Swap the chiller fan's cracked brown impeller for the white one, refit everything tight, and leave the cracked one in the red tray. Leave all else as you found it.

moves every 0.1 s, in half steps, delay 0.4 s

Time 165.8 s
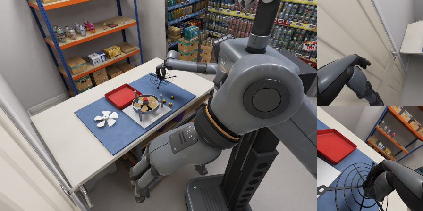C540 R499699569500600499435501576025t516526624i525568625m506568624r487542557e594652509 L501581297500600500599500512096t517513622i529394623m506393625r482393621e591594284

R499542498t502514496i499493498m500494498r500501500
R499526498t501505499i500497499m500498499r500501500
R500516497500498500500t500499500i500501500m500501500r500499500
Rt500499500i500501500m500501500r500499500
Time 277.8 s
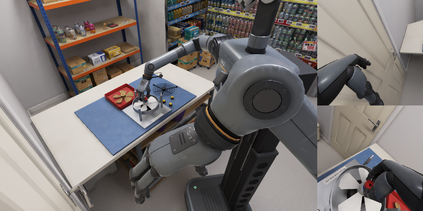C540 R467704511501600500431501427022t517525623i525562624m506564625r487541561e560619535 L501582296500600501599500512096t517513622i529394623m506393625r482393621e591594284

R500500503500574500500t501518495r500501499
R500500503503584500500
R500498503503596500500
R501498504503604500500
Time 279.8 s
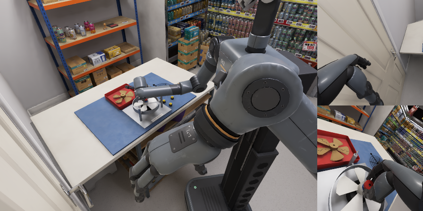C540 R468704512500600500525500597026t518522623i525565624m506566625r486542557e551663489 L501581297500600500599500512096t517513622i529394623m506393625r482393621e591594284

Rr500499505
Rt500501500r500499505
Rt500501500
Rr500500502
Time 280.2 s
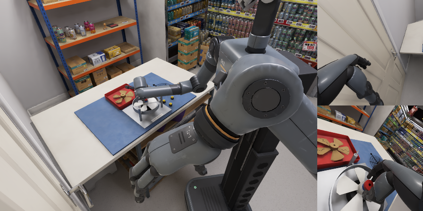C540 R468704512500600500525500597037t517519623i526573625m506573625r487541561e551663489 L501581297500600500599500512096t517513622i529394623m506393625r482393621e591594284

hold
hold
R500500500500486500500e512498516
R500500500500462500500
R500500500500434500500
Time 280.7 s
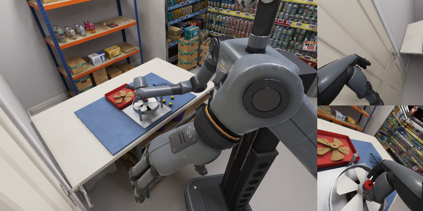C540 R468704511500600500525500597036t517520623i526573625m506573625r487540566e551663489 L501581297500600500599500512096t517513622i529394623m506393625r482393621e591594284

R501500502500412500500
R500500500498400501500e577468582
R499500498498394501500
R500500497498394501500
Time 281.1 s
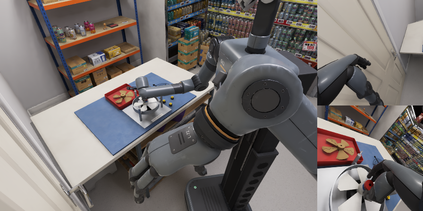C540 R468704512500600500505500600036t517520623i526573625m506573625r487540566e555663492 L501582296500600500599500512096t517513622i529394623m506393625r482393621e591594284

R500500497498396501500e551432583
R500498497498396501500
R500498497498394501500
R500498497498402501500
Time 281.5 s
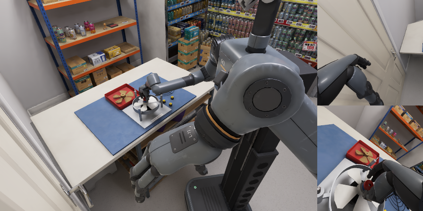C540 R467704512500600500436500577036t517520623i526573625m506573625r487540566e570657508 L501581297500600500599500512096t517513622i529394623m506393625r482393621e591594284

R502500499497414500500 L500500500
R499500498497422500500
R498498501498428501500
R500496506498436501500
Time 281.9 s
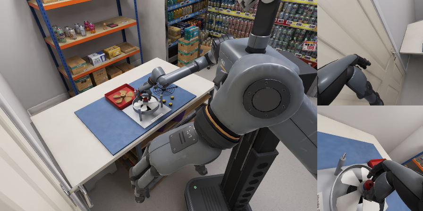C540 R467704511500600501400500510036t517520623i526573625m506573625r487540566e578640525 L501581297500600500599500512096t517513622i529394623m506393625r482393621e591594284

R500496506498438501500
R498496501498430501500
R500496497497418500500
R502496499497408500500
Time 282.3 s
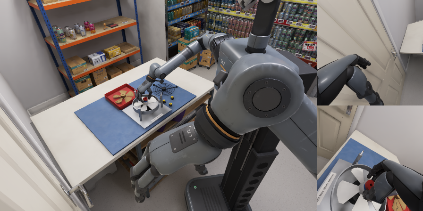C540 R467704511500600501411500454036t517520623i526573625m506573625r487540566e567617537 L501581297500600500599500512096t517513622i529394623m506393625r482393621e591594284

R500496500498400501500
R497498500500396500500
R497498500502394499500
R500498500502394499500e412510452
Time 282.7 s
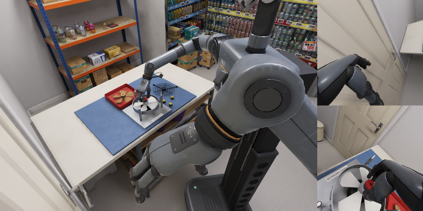C540 R468704511500600500449500414036t517520623i526573625m506573625r487540566e559618535 L502581297499600500599500512096t517513622i529394623m506393625r482393621e591594284

R501498502502394499500
R500498503502402499500t500504500i500496500m500495500
R500498503502420499500m500494500
R500498503503444500500t500501500i500495500m500494500
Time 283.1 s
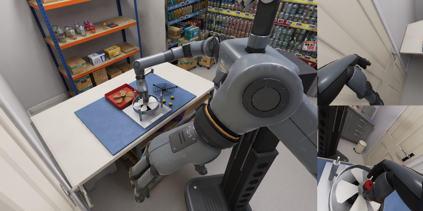C540 R468704511499600499524500403036t517520623i526573625m506573625r487540566e543626527 L501581297500600500599500512096t517513622i529394623m506393625r482393621e591594284

R500500500503472500500t500499500i500495500m500494500
Ri500495500m500494500
Ri500495500m500494500
R501498502502510499500i500495500m500499499
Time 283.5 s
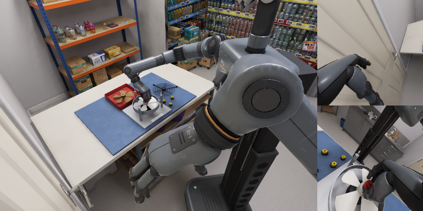C540 R468704511500600499578499438030t517522623i526570625m506568625r487540566e529627519 L501581297500600500599500512096t517513622i529394623m506393625r482393621e591594284

R498500501502532499500t500501500i500499500m500498499
R498500501500558500500t500509499i500498499m500495498r500500499
R498500501500582500500t501517497i500494498m500491497r500500497e547492536
R500500500500598500500t502522495i499490497m500488495
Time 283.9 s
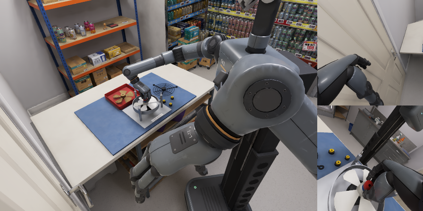C540 R468704510500600500582500443027t517521624i525564625m506563626r487540566e528627518 L502581296500600500599500512096t517513622i529394623m506393625r482393621e591594284

R500500500500604500500r500500497
R500500500498606501500t503521495i499489497m500486495r500500497
R500500500498606501500r500500497
R501502502499604498500r500500497e581464541
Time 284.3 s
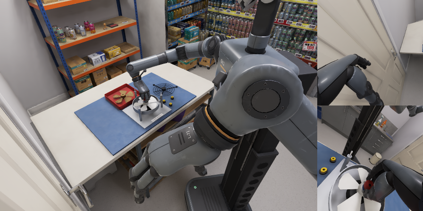C540 R468704510500600500546500411024t516523623i525564624m506563625r487540564e533627522 L501582296500600500599500512096t517513622i529394623m506393625r482393621e591594284

R500502503499600498500
R501504504502592499500m500486494r500501497
R502504506502580499500
R504504505500570500500e533476511
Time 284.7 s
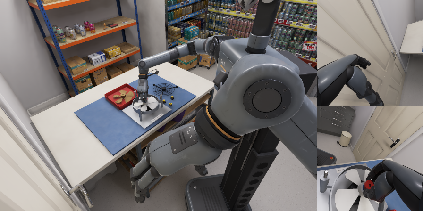C540 R467704511500600500470500405023t516524624i525563625m506563625r487540561e551624531 L501581296500600500599500512096t517513622i529394623m506393625r482393621e591594284

R503504503500562500500r500501499e544516502
R503504500500564500500
R503504500500570500500e564592473
R501502502501576502500
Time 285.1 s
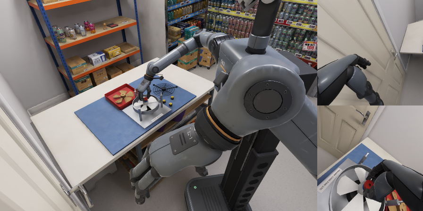C540 R466703511501600500419501441023t517524624i525563625m506563625r487541558e561613537 L501582296500600501599500512096t517513622i529394623m506393625r482393621e591594284

R501502502501586502500
R501502502502598499500
R501502502502604499500
R503502503503606500500e474586419
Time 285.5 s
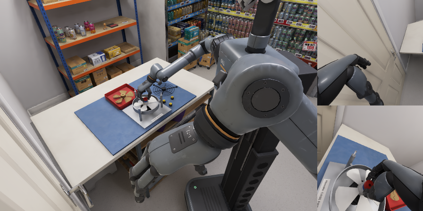C540 R466703511500600499401500487023t517524624i525563625m506563625r487542557e572623535 L501581297500600500599500512096t517513622i529394623m506393625r482393621e591594284

R503502503502606499500
R503500503502606499500
R501500502502606499500e426546419
R501500502502604499500
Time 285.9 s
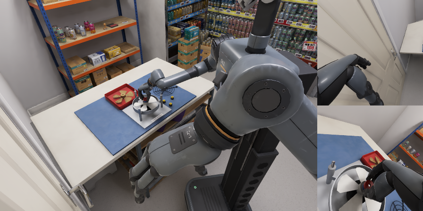C540 R467703512500600499412500548023t517524624i525563625m506563625r487542557e577647519 L501581296500600500599500512096t517513622i529394623m506393625r482393621e591594284

R503500500502588499500
R502500499500568500500t501519495i499492497m500489495
R502500499500540500500t500508498i500497499m500495498
Rt500499500i500501500m500501500
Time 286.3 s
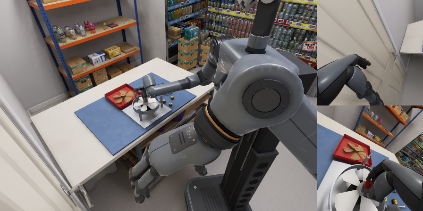C540 R468704512499600499482500598023t517523624i525562625m506562625r487542557e564660502 L501581296500600500599500512096t517513622i529394623m506393625r482393621e591594284

Ri500501500
R502500499500500500500t501499500i500501500m500501500
Rt501498500i500502500m500502500
Rt500496500i500505500m500505500
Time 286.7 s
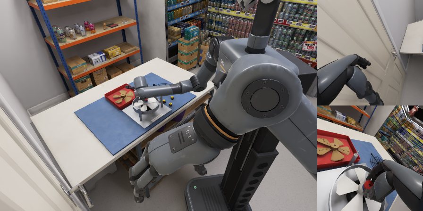C540 R468704512500600500525500597024t517522624i525563625m506563625r487542557e552663491 L501581297500600500599500512096t517513622i529394623m506393625r482393621e591594284

Rt500495500i501510500m500510499r500499505
Rt499498500i501507500m500507499
Rt500502500r500499505
Rr500499505
Rr500499504
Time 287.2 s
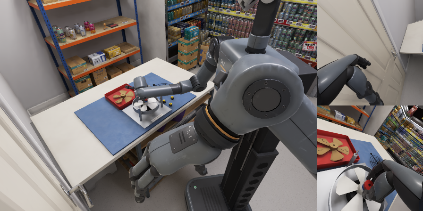C540 R468704512500600500525500597030t518520624i525566625m506566626r487542557e552663490 L501581297500600500599500512096t517513622i529394623m506393625r482393621e591594284

Rr500500503
hold
Rr500500501
R500500500500498500500
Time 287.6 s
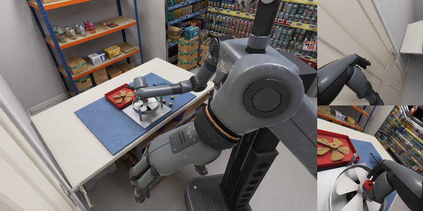C540 R468704512500600500525500597038t517519624i526573625m506573625r487541563e552663490 L501581297500600500599500512096t517513622i529394623m506393625r482393621e591594284

R500500500500480500500
R500500500500456500500e534494536
R498498501500430500500
R500500500500408500500t499501500
R502500499500396500500e578464583
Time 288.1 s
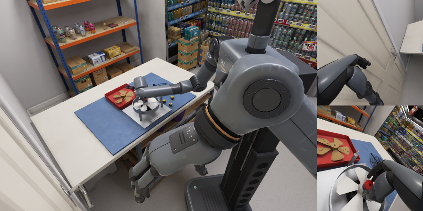C540 R468704512500600500523500597037t517520624i526573625m506573625r487540567e552663490 L501581297500600500599500512096t517513622i529394623m506393625r482393621e591594284

R502500499498394501500
R499500498498396501500
R499500498498396501500e546428582
R499498498498394501500
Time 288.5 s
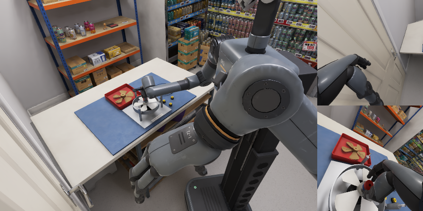C540 R468704512500600500467500594037t517520624i526573625m506573625r487540567e563661501 L501581297500600500599500512096t517513622i529394623m506393625r482393621e591594284

R500498497498396501500
R500498497497406500500
R502498499497418500500
R500498500496426501500e437382547
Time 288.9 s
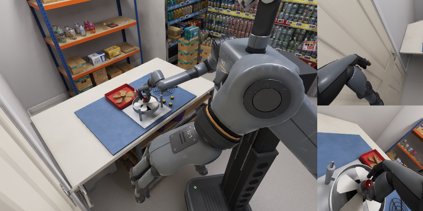C540 R467704512501600501410500543036t516521624i526573625m506573625r487540567e576648518 L501581297500600500599500512096t517513622i529394623m506393625r482393621e591594284

R500498503498434501500
R498496507500440500500
R500496506500442500500
R498496501498432501500e477530489
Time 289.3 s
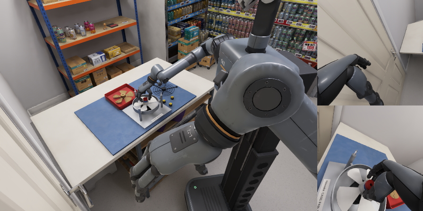C540 R467704510501600500403501476036t516521624i526573625m506573625r487540567e573626534 L501581297499600500599500512096t517513622i529394623m506393625r482393621e591594284

R499496498498416501500
R502496499497406500500
R500496500497398500500
R500500500500396500500
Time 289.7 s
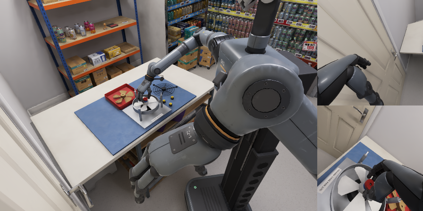C540 R467704511500600501424501435036t516521624i526573625m506573625r487540567e561611537 L501582296500600500599500512096t517513622i529394623m506393625r482393621e591594284

R498500501500396500500
R500498503502394499500
R501498502503394500500
R500498503503402500500t500505500i500495500m500496500e433498457
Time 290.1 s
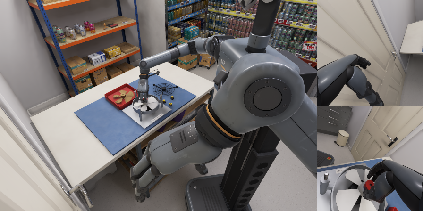C540 R468704511499600499485499401036t516521624i526573625m506573625r487540567e552623532 L501581297499600500599500512096t517513622i529394623m506393625r482393621e591594284

R500498503502420499500t500506500m500495500
R500498503502444499500t500501500i499494500m500495500
R500500500503472500500i499494500m500495500
R500500500i499494500m500495500
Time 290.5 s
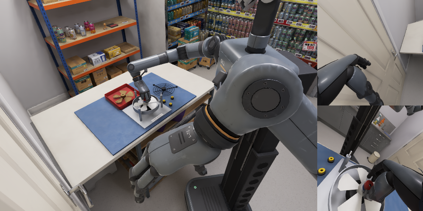C540 R468704510499600499559500419036t516521624i526573625m506573625r487540567e535627523 L501581297500600500599500512096t517513622i529394623m506393625r482393621e591594284

Ri499494500m500495500
Ri500499500m500498500
Rt502518496i499492497m500494497r500500499
Rt504536487i499483493m500485493r500500497
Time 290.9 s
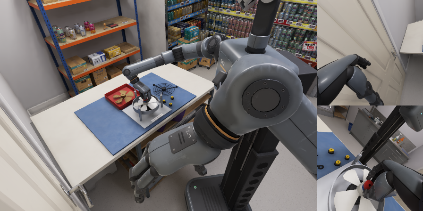C540 R468704510499600499583500444028t517522624i525566625m506567625r487540567e528626518 L501581297500600500599500512096t517513622i529394623m506393625r482393621e591594284

Rt507549475i498475489m500478488
R500498500502502499500m500477488r500500497
R502498499500518500500t507547476i498474489m500476488r500500497
R502498499500542500500m500476487r500500497
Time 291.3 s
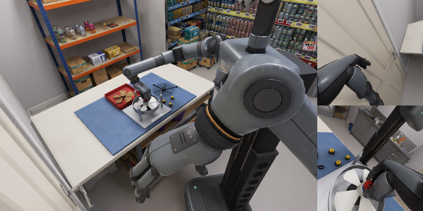C540 R468704511499600500582500443023t517524624i525563625m506564624r487540566e528627518 L501581297500600500599500512096t517513622i529394623m506393625r482393621e591594284

R502500499500568500500r500500497
R502500499500590500500t507543479i498477490m500478489r500500497
R500500497500600500500t506537484i498480492m500481491e569490549
R500500497500602500500t507541481i498478491m500479490r500501498
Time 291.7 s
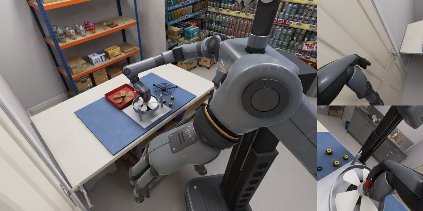C540 R468704511500600500577500436021t516526623i525563625m506564624r487540562e528627518 L501581297500600500599500512096t517513622i529394623m506393625r482393621e591594284

R500500500500602500500t508545477i498475489m500477488r500501498
R500500500499602498500t508547475i498474488m500476487
R500502500500602500500r500501499
R500502503500600500500
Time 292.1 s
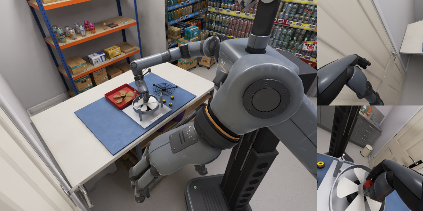C540 R468704511500600500520500402021t516526623i525563625m506564624r487540559e539626525 L501581297500600500599500512096t517513622i529394623m506393625r482393621e591594284

R501502504500588500500r500501499
R501502504502572499500
R501504504502562499500e526480509
R500504503501560502500e541526499
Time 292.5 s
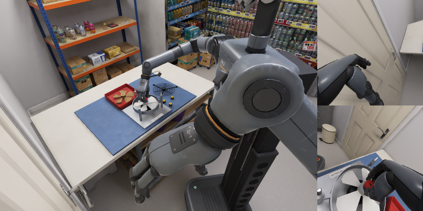C540 R467704511500600500447500415021t515526623i525563625m506565624r487542557e556621534 L501581297500600500599500512096t517513622i529394623m506393625r482393621e591594284

R501502502501562502500
R500502500500564500500
R500502503502566499500
R500500503503564500500
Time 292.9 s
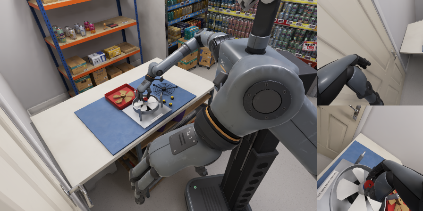C540 R467703511501600499411500454021t515526623i525563625m506564624r486543556e563613538 L501582296500600501599500512096t517513622i529394623m506393625r482393621e591594284

R500500503503558500500
R500500503503554500500t509543480i498476490m500477489r500501500
R500500503502554499500t508536485i498480492m500481491
R500500503502554499500t507535486i498481493m500482492
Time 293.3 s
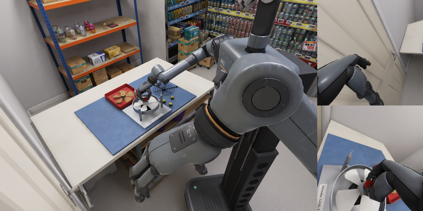C540 R467703511500600498400500501021t515526623i525563625m506565624r486543556e574628533 L501581297500600500599500512096t517513622i529394623m506393625r482393621e591594284

R500500503502554499500
R501500502500554500500
R501500502500554500500
R501500502502554499500t506539483i498478491m500480491
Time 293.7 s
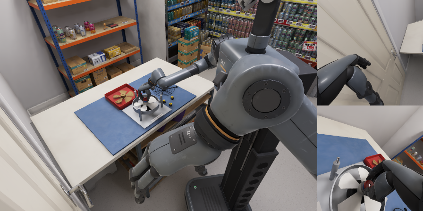C540 R467704512500600499409500541021t517526623i525563625m506564624r486543556e577643523 L501581297500600500599500512096t517513622i529394623m506393625r482393621e591594284

R501500502502554499500t507544479i498476489m500478489
R501500502500554500500t508547475i498473488m500476487
R503498503499550498500i498474488
R503498503499536498500t511547475m500475487e472512477
